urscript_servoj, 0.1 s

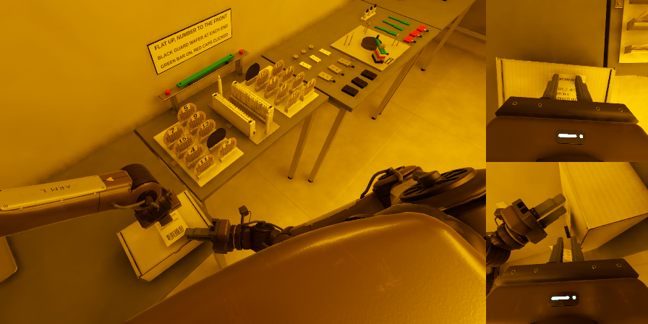R joints 18 42 -92 89 32 19 -45, 367 1 112, 55 82 -15, -20 -4 -98, 14. L joints 80 12 -124 88 -52 -28 -5, 473 53 100, 34 6 -94, 17 -99 0, 32. Torso joints 899. Base. Camera 114 -34 798, 49 -26 -83, -47 -88 0
servoj([0.3211, 0.7347, -1.6041, 1.5548, 0.5623, 0.3339, -0.7769]) # right
rq_move(222) # right
servoj([1.4041, 0.2092, -2.1616, 1.5387, -0.9125, -0.4971, -0.0789]) # left
rq_move(181) # left
set_torso([0.899])
set_base([0.000, 0.000, 0.0000])

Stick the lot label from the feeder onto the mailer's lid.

servoj([0.3282, 0.8645, -1.6406, 1.6626, 0.5967, 0.3538, -0.7659]) # right
rq_move(164) # right
servoj([1.3961, 0.2108, -2.1671, 1.5292, -0.8999, -0.4947, -0.0836]) # left
rq_move(183) # left
set_torso([0.897])
set_base([0.000, 0.000, 0.0004])
